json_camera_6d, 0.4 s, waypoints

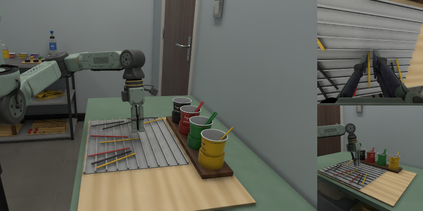R -80 79 895, 5 98 17, 28 15 -95, 13. Base. Camera 455, 4 -94 -35
{"arm": {"position": [-0.080, 0.079, 0.895], "rotation": [0.958, -0.093, 0.270, 0.281, 0.147, -0.948], "gripper": 0.013}, "base": [0.000, 0.000, 0.000]}

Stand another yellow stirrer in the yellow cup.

{"arm": {"position": [-0.083, 0.088, 0.900], "rotation": [0.958, -0.067, 0.280, 0.287, 0.138, -0.948], "gripper": 0.013}, "base": [0.000, 0.000, 0.000]}
